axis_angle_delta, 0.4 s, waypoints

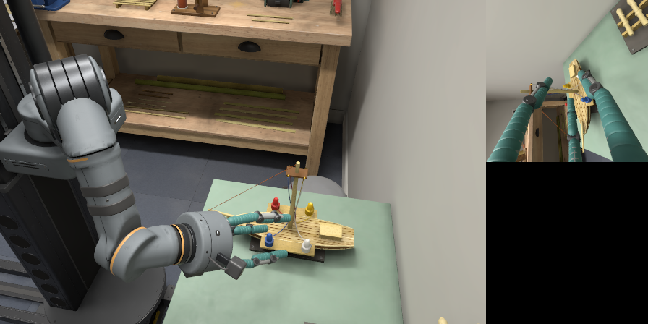R 622 -195 186, 68 58 -45, 39 -81 -44, 64. Base. Camera 650 -666 801, -14 73 -67, 98 19 0

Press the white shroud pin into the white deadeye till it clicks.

position: -0.4 -0.6 1.1; rotation: -0.67 0.74 0.04 3.0; gripper: 9.0
base: 0.0 0.0 0.0
